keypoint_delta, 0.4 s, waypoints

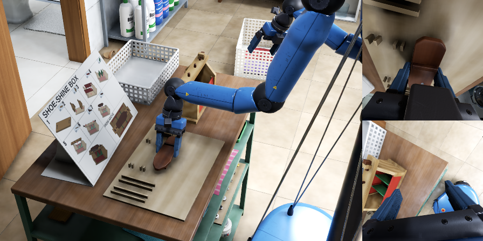R 320 951 1679, -37 91 20, 90 29 33, 94. L -41 1117 1270, -12 94 -32, 94 0 -34, 53. Base. Camera 1152, 0 61 79, 100 -1 0

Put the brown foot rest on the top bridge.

L505458513492508524505499497 B500500500
